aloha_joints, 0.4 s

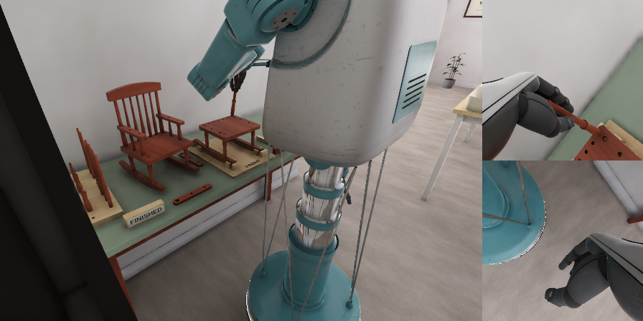R joints -9 27 -46 54 23 -31 25, 36 -299 542, -66 -6 -75, 74 7 -67, 24, tips 15 19 124, 16 74 126, 6 43 74. L joints 54 -1 -70 88 3 -79 58, 512 -95 992, 24 -2 -97, -94 25 -23, 1, tips 15 -38 124, 25 -57 125, 6 -52 125. Torso joints 394. Base. Camera -310 647 1260, 63 -60 -49, -69 -73 0
[0.944, -0.010, -1.221, 1.533, 0.060, -1.386, 1.020, 0.01, 0.015, -0.038, 0.124, 0.025, -0.057, 0.125, 0.006, -0.052, 0.125, -0.163, 0.468, -0.796, 0.942, 0.404, -0.539, 0.437, 0.25, 0.015, 0.019, 0.124, 0.016, 0.074, 0.126, 0.006, 0.043, 0.074, 0.394, 0.000, 0.000, 0.000]

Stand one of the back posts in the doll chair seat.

[0.971, -0.032, -1.175, 1.462, 0.155, -1.379, 0.969, 0.00, 0.017, -0.045, 0.122, 0.023, -0.051, 0.123, 0.006, -0.052, 0.125, -0.162, 0.467, -0.796, 0.941, 0.406, -0.539, 0.436, 0.26, 0.015, 0.019, 0.125, 0.016, 0.074, 0.126, 0.006, 0.043, 0.075, 0.394, 0.000, 0.000, 0.000]
